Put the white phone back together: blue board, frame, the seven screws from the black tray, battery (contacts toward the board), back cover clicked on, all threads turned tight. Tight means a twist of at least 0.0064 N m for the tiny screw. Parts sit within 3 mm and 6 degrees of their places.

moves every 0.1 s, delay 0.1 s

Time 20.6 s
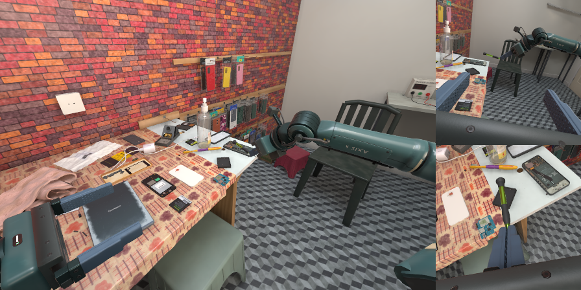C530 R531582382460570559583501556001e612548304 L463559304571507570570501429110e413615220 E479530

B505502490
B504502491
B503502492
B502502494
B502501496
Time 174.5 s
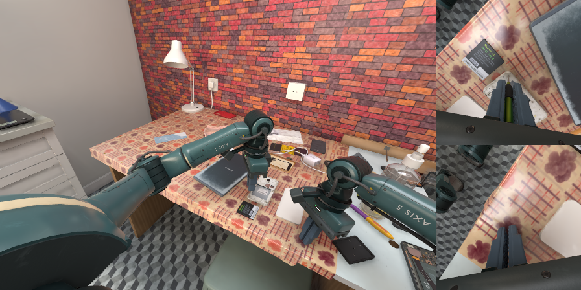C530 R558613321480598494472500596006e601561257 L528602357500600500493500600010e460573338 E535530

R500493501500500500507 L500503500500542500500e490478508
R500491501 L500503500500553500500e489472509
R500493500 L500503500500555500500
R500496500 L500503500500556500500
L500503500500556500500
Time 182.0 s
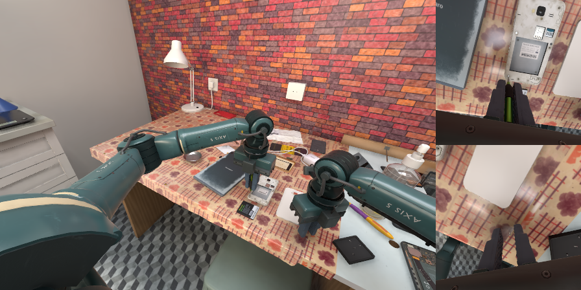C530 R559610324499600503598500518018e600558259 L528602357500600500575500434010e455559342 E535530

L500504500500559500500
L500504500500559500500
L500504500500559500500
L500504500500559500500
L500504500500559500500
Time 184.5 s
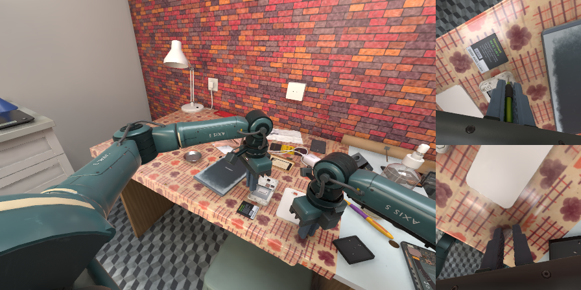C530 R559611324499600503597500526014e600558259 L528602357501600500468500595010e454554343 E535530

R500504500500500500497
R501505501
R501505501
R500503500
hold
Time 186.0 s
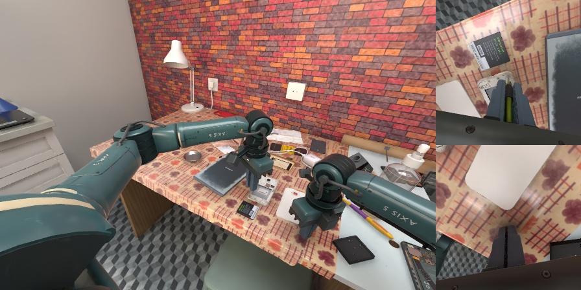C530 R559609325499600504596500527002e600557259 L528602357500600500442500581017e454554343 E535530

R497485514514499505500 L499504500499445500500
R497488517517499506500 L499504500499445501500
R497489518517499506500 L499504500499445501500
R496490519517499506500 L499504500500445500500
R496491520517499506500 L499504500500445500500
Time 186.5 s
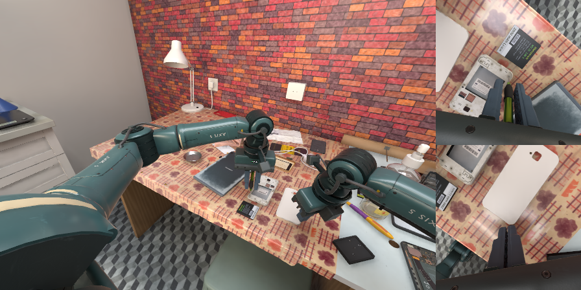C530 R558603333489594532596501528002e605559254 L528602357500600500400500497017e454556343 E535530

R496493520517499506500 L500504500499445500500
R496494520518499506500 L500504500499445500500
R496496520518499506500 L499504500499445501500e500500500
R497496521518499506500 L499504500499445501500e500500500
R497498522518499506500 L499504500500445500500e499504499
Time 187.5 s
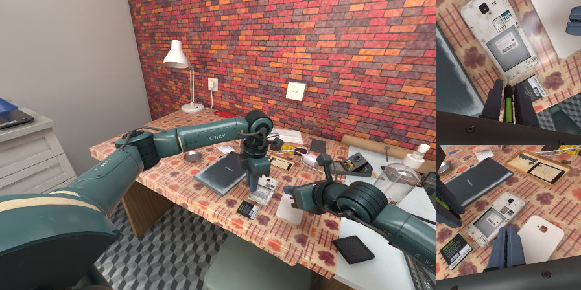C530 R554598354473556578595501532002e607572246 L528602357501600500530500405017e455558343 E535530

R497502518517499505500 L500504500499445500500
R497505517515500504500 L500504500500445500500
R497511515509500503500 L500504499500445501500
R497514512503500501500 L500504499499445501500
R499510507 L499504500499445500500
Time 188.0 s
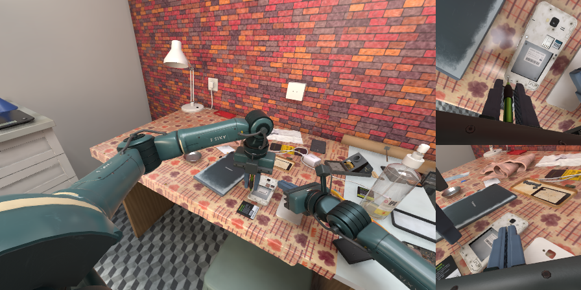C530 R553602363469534589594500533002e600583245 L528602357500600500598500481017e455560342 E535530

L499504500499445500500
L499504500499445501500
L500504500499445501500
L500504500500445500500
L500504500500445500500
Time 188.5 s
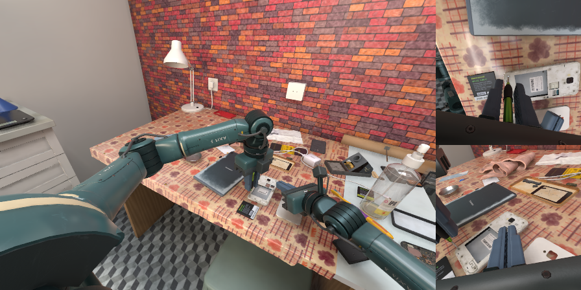C530 R552603363469534589594500533002e600584246 L528602357501600500570499571017e456563342 E535530

L499504500499445501500
L499504500499452501482
L500504499499490500500
L500504499500531500500
L500504500500553500500
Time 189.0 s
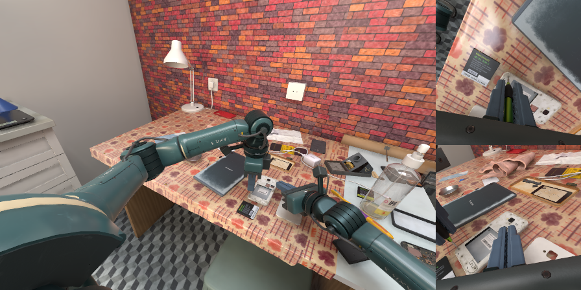C530 R553603363469534589594500533002e600584246 L528602357500600500539500592011e456564341 E535530

L500504500500559500500
L500504500500559500500
L500504500501559500500
L500504500500559500500
L500504500500560500500
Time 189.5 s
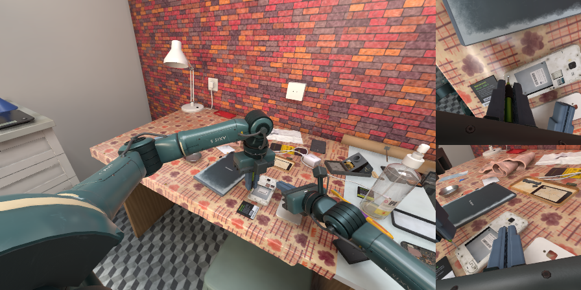C530 R553603363469534589594500533002e600584246 L528602357500600500599500513010e455561342 E535530

L500504500500559500500
L500504500501559500500
L500504500501559500500
L500504500500559500500
L500504500500559500500
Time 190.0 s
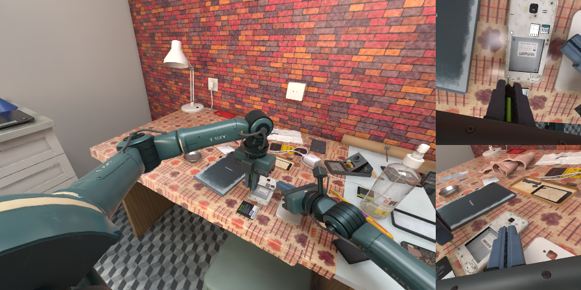C530 R553603363469534589594500533002e600584246 L528602357500600500561500421010e455559343 E535530

L500504500500559500500
L500504500501559500500
L500504500501559500500
L499504500500559500500
L500504500500559501500
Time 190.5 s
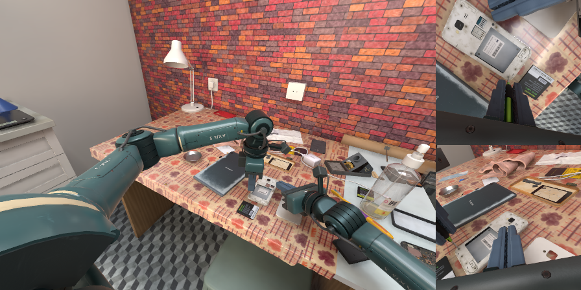C530 R553603363469534589594500533002e600584246 L528602357500600500471500404010e455557343 E535530

L500504500500559501500
L500504500500559500500
L499504500500559500500
L499504500500559500500
L500504500500560500500
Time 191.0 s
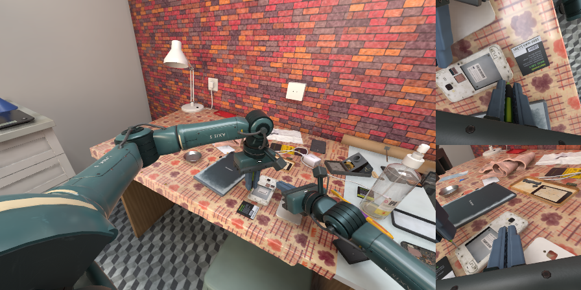C530 R553603363469534589594500533002e600584246 L528602357500600500401500487010e454555343 E535530

L500504501500559500500
L500504500501559500500
L500504500501559500500
L500503500500559500500
L500503501500555500500
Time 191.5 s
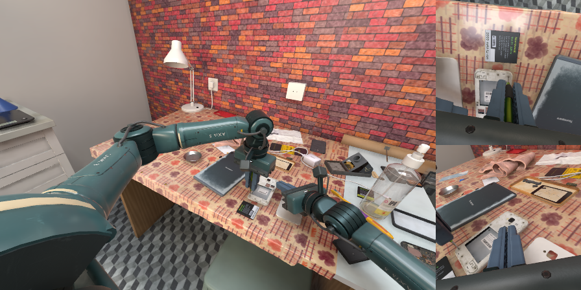C530 R553603363469534589594500533002e600584246 L528602357500600500439500579010e454554343 E535530

L500504500500536500500
hold
L500503500500503500500
hold
hold
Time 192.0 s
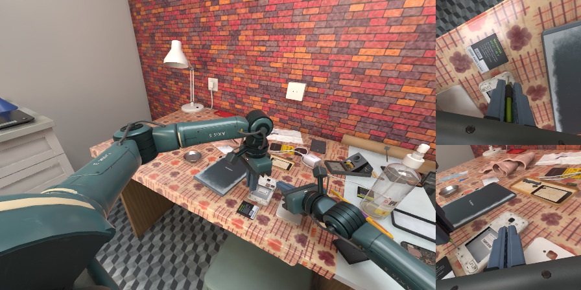C530 R553603363469534589594500533002e600584246 L528602357500600500467500595010e454554343 E535530

L500504500500477500510
L500504500500454500507
L500503500499443500500
L500504500499441500500
L499504500499440501500
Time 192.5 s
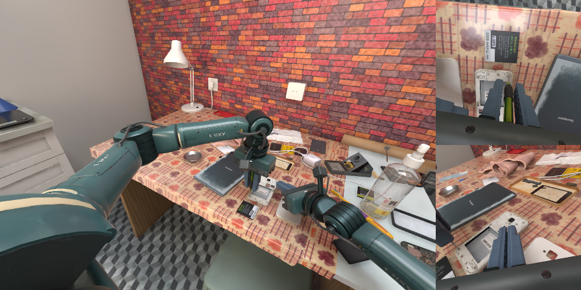C530 R553603363469534589594500533002e600584246 L528602357501600500413501549017e454555343 E535530

L499504500499441501500
L500504500499441500500
L500504500500441500500e500500500
L499504500500441500500e500501500
L499504500499441500500
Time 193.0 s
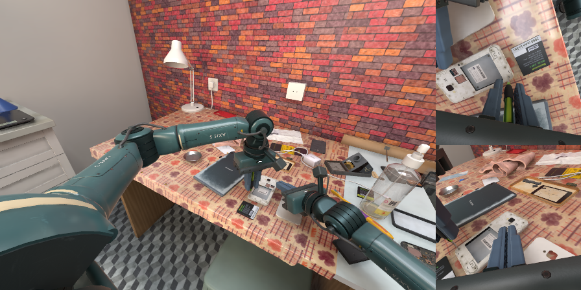C530 R553603363469534589594500533002e600584246 L528603357500600501414501449017e454555343 E535530

L499504500499441500500
L500504500499441501500
L500504500499441501500
L499504500499441500500
L499503500500441500500
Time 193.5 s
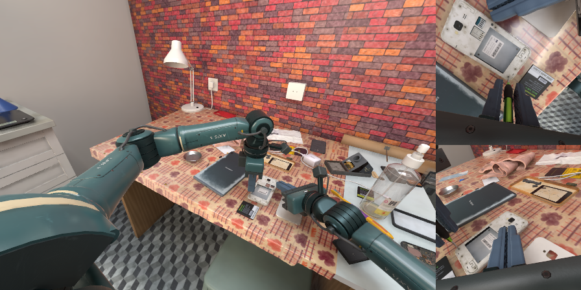C530 R552603363469534589594500533002e600584246 L528602357500600500491500400017e455557343 E535530

L499504500500441501500
L500504500499441500500
L500504500499441500500
L500504500499441501500
L500504499499441501500
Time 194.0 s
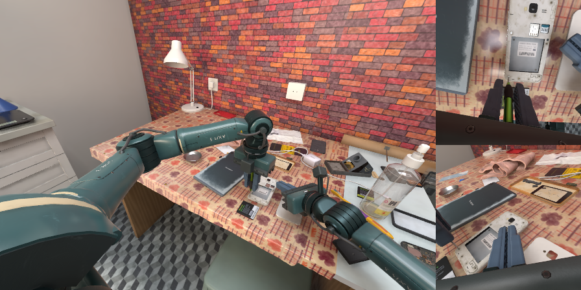C530 R553603363469534589594500533002e600584246 L528602357501600500581500442017e455559342 E535530

L500504499500441500500
L499504500500441500500
L499504500499441501500
L500504500499441501500
L500504500499441500500
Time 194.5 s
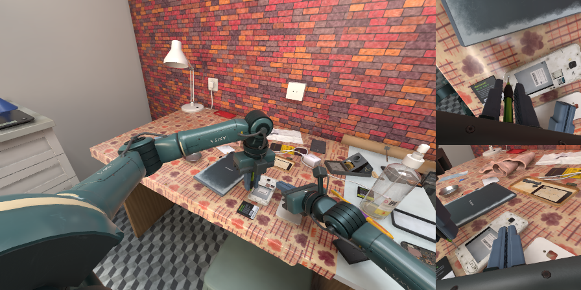C530 R553603363469534589594500533002e600584246 L528602357500600500586500551017e456562342 E535530

L499504500499441500500
L499504500499441501500
L500504500499449501482
L500504500500488500500
L500504500500530500500
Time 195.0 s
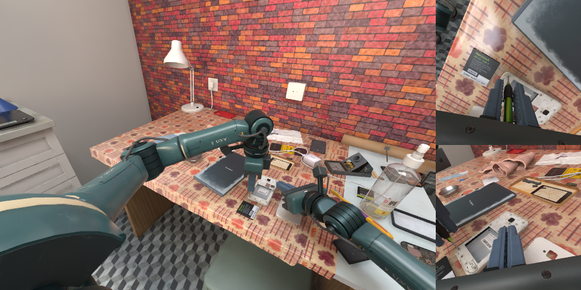C530 R553603363469534589594500533002e600584246 L528602357501600500524500597011e456565341 E535530

L499504500500553501500
L500504500500558501500
L500504500500559500500
L499504500500559500500
L499504500500559500500
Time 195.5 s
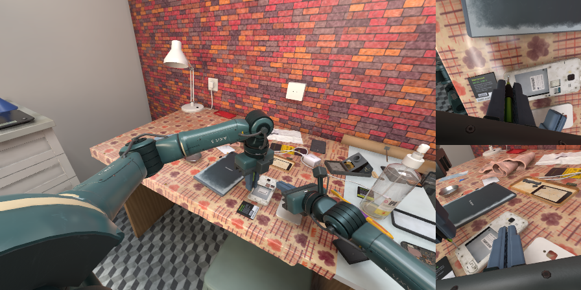C530 R553603363469534589594500533002e600584246 L528602357500600500595500533010e456562342 E535530

L500504500501559500500
L500504500501559500500
L499504500500559500500
L499504500500559500500
L500504500500559500500
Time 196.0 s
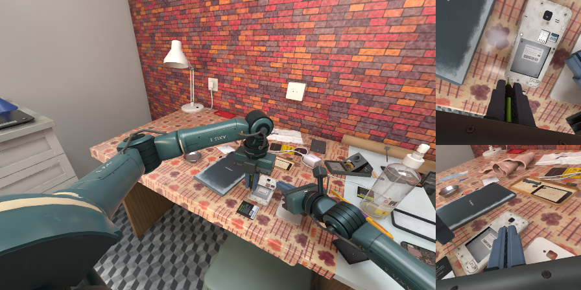C530 R552603363469534589594500533002e600584246 L528602357500600500576500435010e455559342 E535530

L500504500500559500500
L500504500500559501500
L500504500501559500500
L500504500500559500500
L500503500500559500500
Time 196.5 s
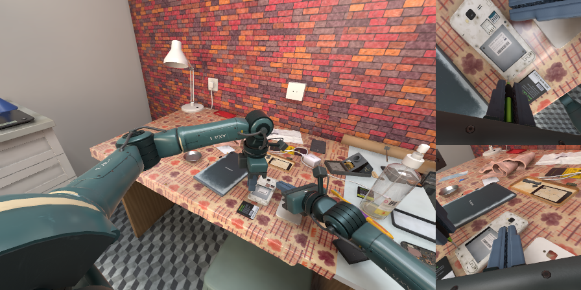C530 R553603363469534589594500533002e600584246 L528602357500600500481500402010e455557343 E535530

L500503500500559500500
L500503500500559500500
L500503500500559500500
L500503500501559500500
L500503500501559500500
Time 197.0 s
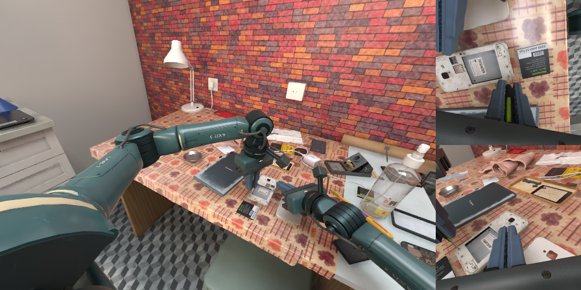C530 R553603363469534589594500533002e600584246 L528602357500600500410500457010e455556343 E535530

L500503500500559500500
L500503500500560500500
L500503500500559500500
L500503500500559500500
L500503500500559501500
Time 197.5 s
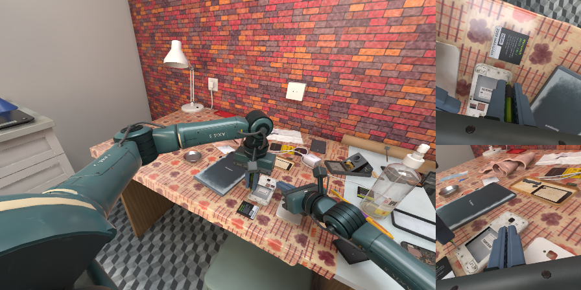C530 R553603363469534589594500533002e600584246 L528603357500600500418500557010e454554343 E535530

L500503500501555500500
L500503500501536500500
hold
hold
hold
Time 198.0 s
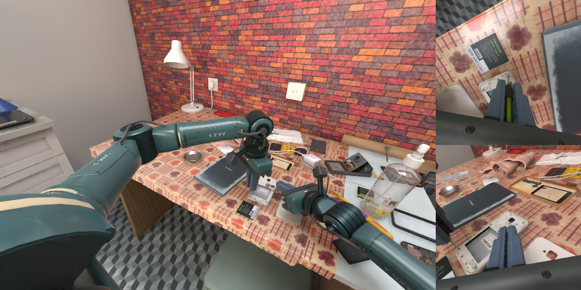C530 R553603363469534589594500533002e600584246 L528603357500600500467500595010e454554343 E535530

L499503500499477500510
L499504500499454500507
L500504500499443500500
L500504500499441501500
L499504500499441501500
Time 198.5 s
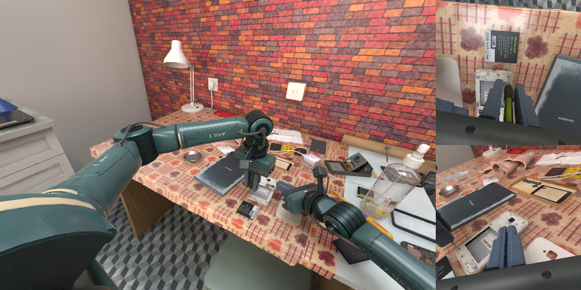C530 R553603363469534589594500533002e600584246 L528603357500600500413500549017e454555343 E535530

L499504500500441500500
L499504500500441500500e499501500
L500504500499441500500
L500505501499441500500
L499505500499441500500
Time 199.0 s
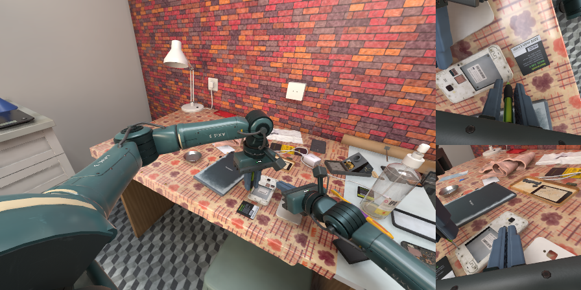C530 R552603363469534589594500533002e600584246 L528602357501600500414501449017e454555343 E535530

L499505500499441501500
L499505500499441501500
L500505500499441501500
L499505500500441500500
L499505500500441500500
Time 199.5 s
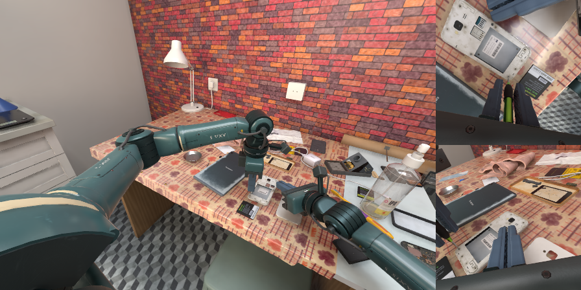C530 R553603363469534589594500533002e600584246 L528602357500600500490500400017e455557343 E535530

L499506500499441500500
L500506499499441501500
L500506499499441501500
L500506500499441501500
L499506500499441500500
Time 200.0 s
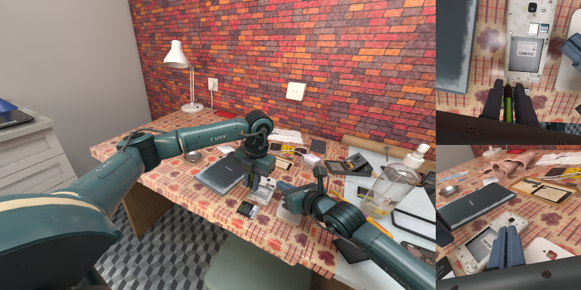C530 R553603363469534589594500533002e600584246 L528602357500600500581500442017e455559343 E535530

L499506500499441500500
L499506500499442501500
L500507500499441501500
L500507500499441501500
L499507499499441501500
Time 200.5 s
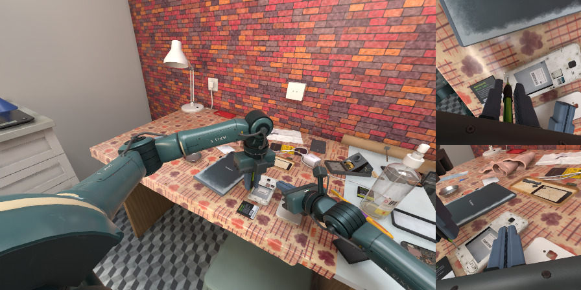C530 R553603364469534589594500533002e600584246 L528602357501600500586499550017e456562342 E535530

L499507499499441501500
L499507499499441501500
L499507500499449501482
L499507500500488500500
L500507500500530500500
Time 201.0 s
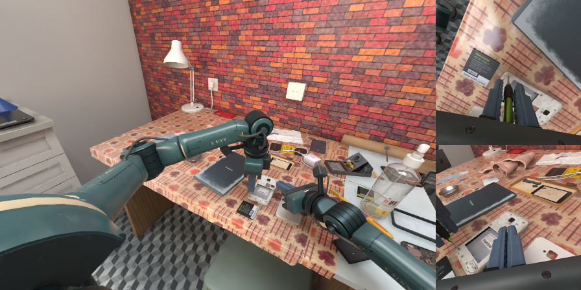C530 R553603364469534589594500533002e600584246 L528602357500600500520500598012e456564341 E535530

L500507500500553501500
L500507500500558501500
L499507500500559501500
L499507500500560500500
L499507500500559500500
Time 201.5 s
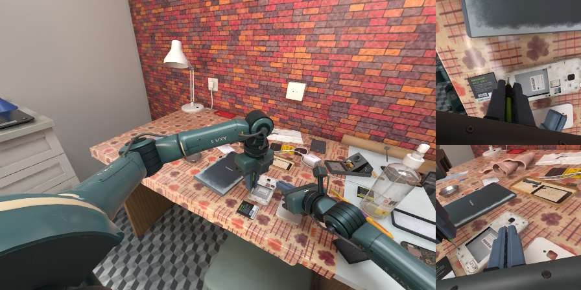C530 R553603364469534589594500533002e600584246 L528602357500600500595500532010e456562342 E535530

L499507500500559500500
L500507500500559501500
L500507500500559501500
L500507500500559500500
L499507500500559500500
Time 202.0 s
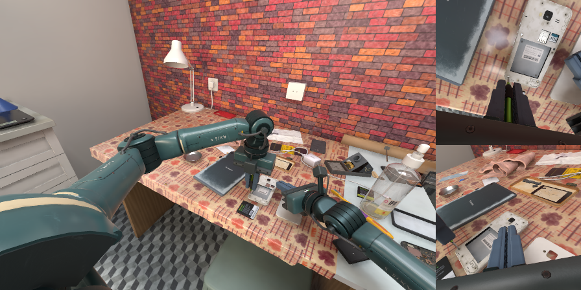C530 R553603364469534589594500533002e600584246 L528602357500600500575500434010e455559343 E535530

L499507500501559500500
L499507500501559500500
L500507500500560501500
L500507500500560501500
L500507500500559501500
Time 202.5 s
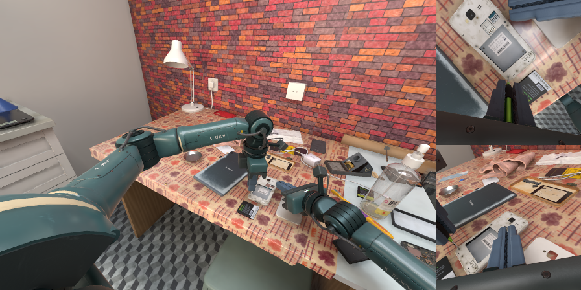C530 R553603364469534589594500533002e600584246 L528602357500600500491500400010e455558343 E535530

L499507500500559500500
L499507500500559500500
L499507500500560500500
L500507500500559501500
L500507500500559501500
